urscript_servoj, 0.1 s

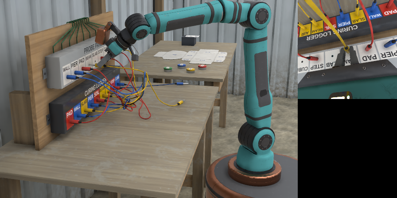R joints -22 1 96 -34 49 51, 780 188 254, 69 -18 -70, 25 97 0, 15. Camera 594 1914 637, -1 -95 -30, -100 1 -1
servoj([-0.3842, 0.0206, 1.6674, -0.5942, 0.8635, 0.8928])
rq_move(221)

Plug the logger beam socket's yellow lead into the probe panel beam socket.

servoj([-0.3779, 0.0298, 1.6565, -0.5906, 0.8613, 0.8850])
rq_move(239)
